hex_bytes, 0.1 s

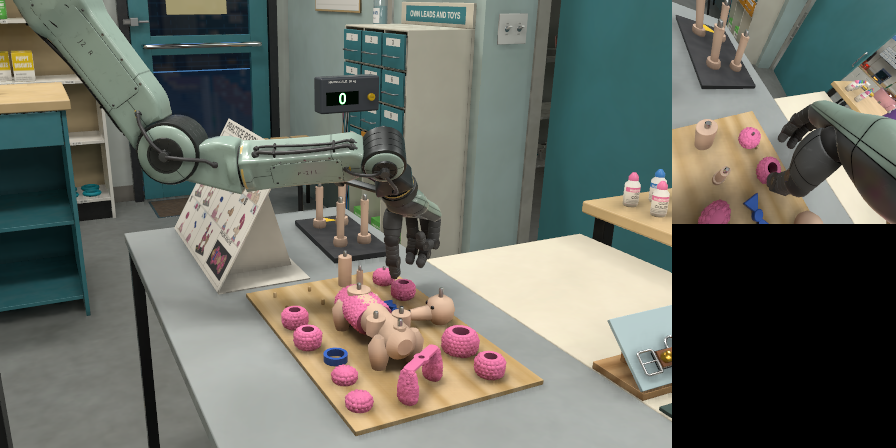R 131 473 1193, -1 100 -1, 58 1 82, 55, tips 19 19 149, 31 93 150, 8 93 150, -13 48 80. Camera 1327, 0 32 95, 100 0 0

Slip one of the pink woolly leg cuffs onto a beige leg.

7F57E37F67F18098E3860800800800800800800800800800800800800
